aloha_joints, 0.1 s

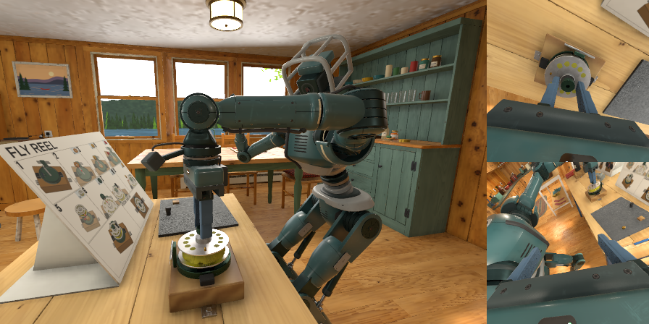R joints 44 44 6 128 -54 93 2, 291 -157 287, -4 90 -43, 97 -7 -23, 110. L joints 114 56 -117 68 -75 89 19, 526 452 108, 0 0 -100, 18 -98 0, 33. Torso joints 274. Base. Camera 547 861 305, -23 -96 -18, -97 23 1
[1.985, 0.980, -2.034, 1.178, -1.318, 1.550, 0.329, 0.30, 0.773, 0.767, 0.099, 2.240, -0.945, 1.624, 0.031, 1.00, 0.274, 0.000, 0.000, 0.000]

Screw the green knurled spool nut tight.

[2.005, 0.972, -2.078, 1.173, -1.288, 1.533, 0.800, 0.30, 0.764, 0.766, 0.102, 2.243, -0.947, 1.625, 0.027, 1.00, 0.275, 0.000, 0.000, 0.000]
